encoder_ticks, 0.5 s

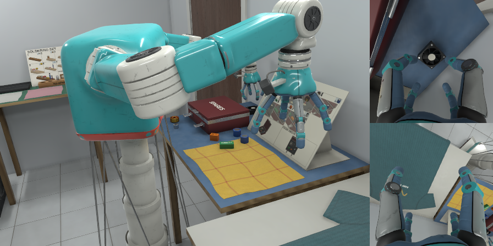R joints 67 81 -48 99 -82 103 125, 438 -416 344, 0 0 -100, 0 100 0, 126, tips 0 -73 123, 72 0 123, 0 72 123, -72 0 123. L joints 44 68 -50 61 -99 71 104, 502 576 95, 11 3 -99, -24 97 0, 74, tips 0 44 123, 44 0 124, 0 -43 123, -44 0 123. Torso joints 524. Base. Camera 275 -1046 620, -8 92 -37, 100 5 -7
2805,2975,1507,3180,1114,3216,3466,126,0,-73,123,72,0,123,0,72,123,-72,0,123,2546,2816,1476,2744,922,2853,3234,74,0,44,123,44,0,124,0,-43,123,-44,0,123,524,0,0,2048

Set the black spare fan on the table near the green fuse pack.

2805,2974,1506,3180,1114,3217,3466,126,0,-73,123,72,0,123,0,72,123,-72,0,123,2539,2767,1466,2661,913,2813,3189,74,0,44,123,44,0,124,0,-44,123,-44,0,123,524,0,0,2048
